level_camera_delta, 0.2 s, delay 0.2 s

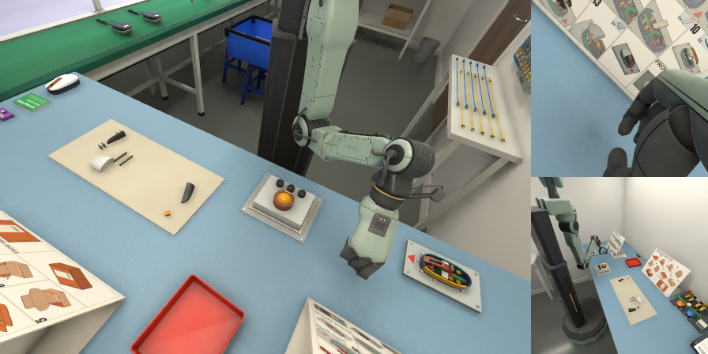R 287 554 241, 1 99 13, -35 13 -93, 9, tips 22 36 129, 24 76 131, 8 52 89, -13 48 80. Base. Camera 621, 9 76 64, 99 -11 0

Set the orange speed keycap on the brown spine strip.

R405499512501486497499t500500500i500500500m500500500r500500500 B500500500
